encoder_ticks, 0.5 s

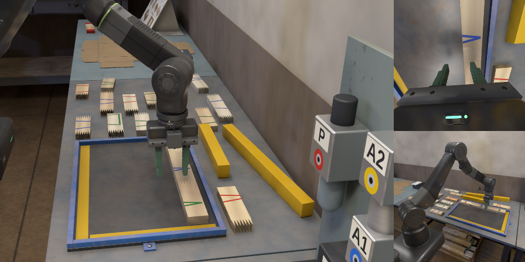R joints 22 54 69 0 56 -113, 585 -288 58, 0 0 -100, 100 0 0, 48. Torso joints 500. Base. Camera 444 -1309 619, 17 90 -41, 98 -18 2
2304,2665,2835,2048,2689,767,48,500,0,0,2048

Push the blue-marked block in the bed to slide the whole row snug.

2251,2647,2946,2050,2598,818,48,501,0,0,2048
